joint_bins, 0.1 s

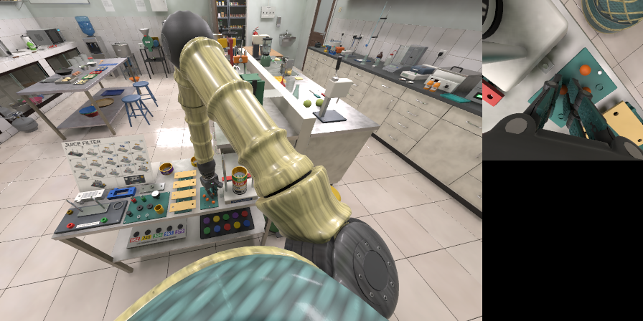R joints 122 4 -4 115 9 -7 -14, 619 -275 34, 0 0 -100, 0 100 0, 14. Torso joints 709. Base. Head -41 44. Camera 113 -54 802, 55 -47 -69, -65 -76 0

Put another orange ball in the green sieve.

130 128 128 129 128 127 128 0 128 128 128 128 128 128
